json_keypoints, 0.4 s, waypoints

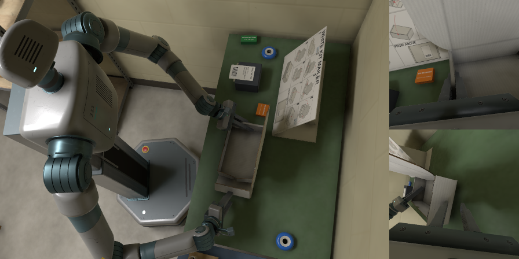R 479 -242 47, 36 63 -69, -16 -69 -71, 39. L 597 78 30, 71 -21 -68, -31 -95 -3, 9. Camera 573 -472 1483, -15 36 -92, 98 -3 -17
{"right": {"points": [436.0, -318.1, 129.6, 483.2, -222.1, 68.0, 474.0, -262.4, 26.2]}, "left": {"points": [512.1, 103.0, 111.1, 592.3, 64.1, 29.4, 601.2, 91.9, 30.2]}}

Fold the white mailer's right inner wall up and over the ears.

{"right": {"points": [443.9, -302.0, 139.8, 491.7, -198.4, 88.9, 481.8, -243.1, 36.3]}, "left": {"points": [511.1, 98.3, 108.1, 592.9, 66.4, 25.6, 599.0, 85.4, 26.8]}}
